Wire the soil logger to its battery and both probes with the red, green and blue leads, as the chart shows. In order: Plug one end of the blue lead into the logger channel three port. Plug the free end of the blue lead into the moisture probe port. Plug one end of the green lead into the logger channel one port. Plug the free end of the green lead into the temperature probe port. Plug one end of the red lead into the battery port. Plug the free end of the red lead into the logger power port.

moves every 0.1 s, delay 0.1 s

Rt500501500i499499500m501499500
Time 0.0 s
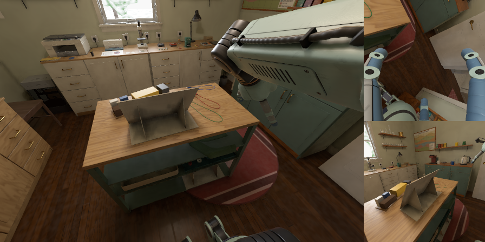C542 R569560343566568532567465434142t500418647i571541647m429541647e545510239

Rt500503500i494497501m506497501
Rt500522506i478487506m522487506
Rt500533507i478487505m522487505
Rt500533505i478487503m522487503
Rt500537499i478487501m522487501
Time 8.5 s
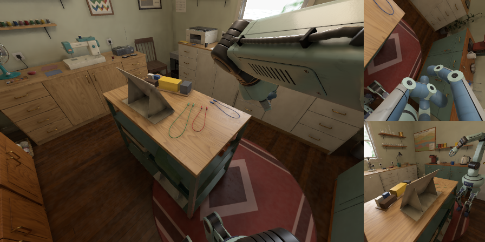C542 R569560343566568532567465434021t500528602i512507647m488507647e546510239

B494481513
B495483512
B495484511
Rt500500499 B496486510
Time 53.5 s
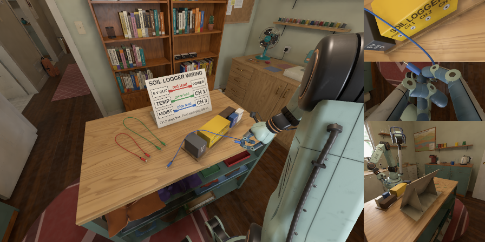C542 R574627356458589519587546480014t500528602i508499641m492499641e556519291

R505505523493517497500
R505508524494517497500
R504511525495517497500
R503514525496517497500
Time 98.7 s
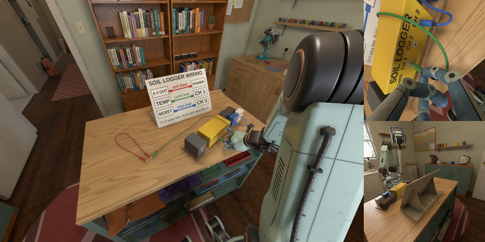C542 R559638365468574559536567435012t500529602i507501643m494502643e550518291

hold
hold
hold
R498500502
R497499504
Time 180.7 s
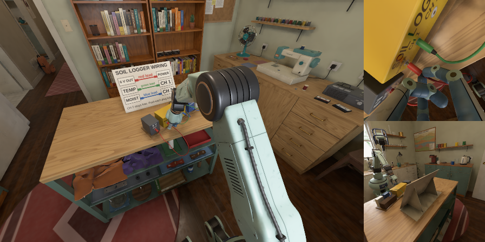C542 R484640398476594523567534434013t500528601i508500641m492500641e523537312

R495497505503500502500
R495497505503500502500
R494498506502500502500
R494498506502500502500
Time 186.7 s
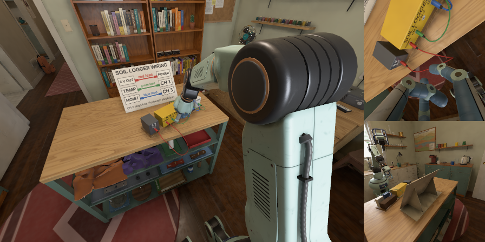C542 R497610385473592527565539435028t500528602i517509647m483509646e533519289

R502498499
hold
hold
Rt500488520i501501500m499501500
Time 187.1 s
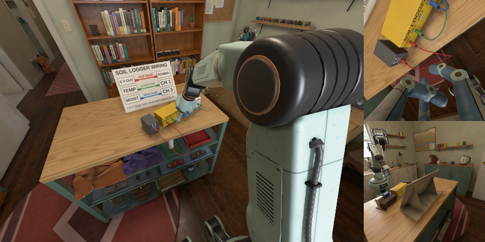C542 R498609384473592527566538435028t500528602i517509647m483509646e533519289

Rt500455541i511507500m489507500
Rt500434540i520512500m479512500
Rt500435524i527516500m472517500
Rt500452508i533520500m471517502
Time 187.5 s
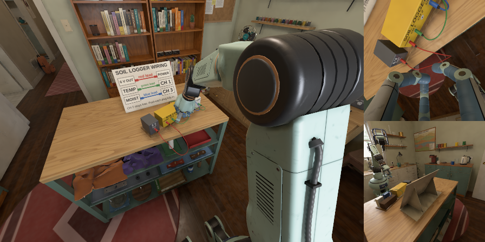C542 R498609384473592527566538435044t500478644i529517647m470517647e533519289

Rt500457502i536521500m465521500
Rt500467500i524514500m476514500
hold
Ri506503499m493504499
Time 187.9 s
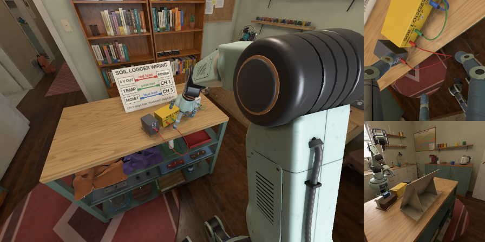C542 R498609384473592527566538435136t500425648i566538648m434538648e533519289

Rt500496499m495502499
Rt500496499
hold
Rt500499500
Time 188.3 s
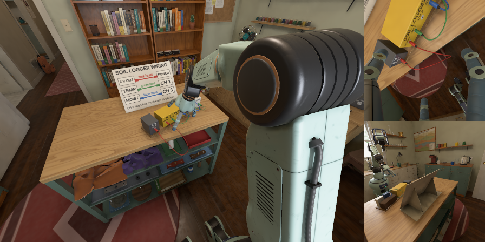C542 R498609384473592527566538435142t500418647i571541647m429541647e533519289

Rt500501500
hold
hold
hold
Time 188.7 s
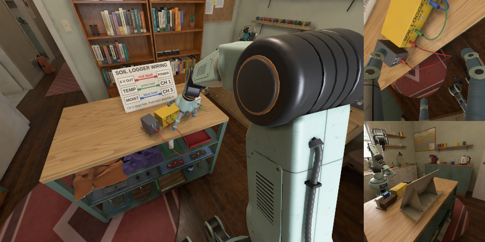C542 R498609384473592527566538435142t500418647i571541647m429541647e533519289

hold
hold
hold
hold
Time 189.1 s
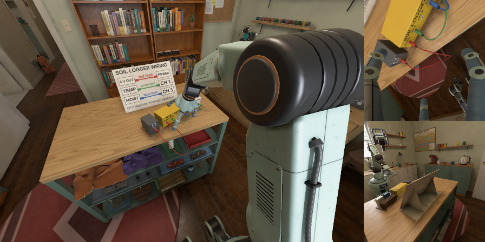C542 R498609384473592527566538435142t500418647i571541647m429541647e533519289

done
